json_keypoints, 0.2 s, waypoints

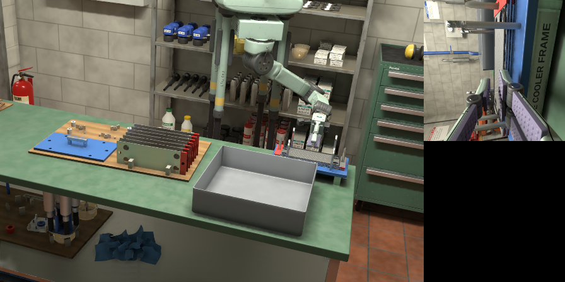R 727 131 87, 90 -40 -19, -17 8 -98, 12. Base. Camera 2414 -536 870, -90 14 -42, 13 99 7
{"arm": {"points": [619.7, 179.5, 110.0, 730.0, 130.1, 103.0, 724.5, 132.5, 71.6]}, "base": [0.0, 0.0, 0.000]}

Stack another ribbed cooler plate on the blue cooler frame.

{"arm": {"points": [610.7, 180.3, 156.5, 721.3, 131.8, 148.5, 715.5, 134.3, 117.1]}, "base": [0.2, 0.5, 0.000]}
